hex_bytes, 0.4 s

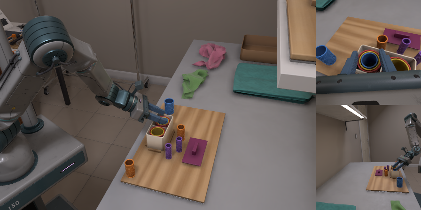R -9 665 839, 84 54 7, 8 0 -100, 45. Camera 761, -2 59 81, 100 4 0

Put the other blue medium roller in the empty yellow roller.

85D7FF7C8800800800976
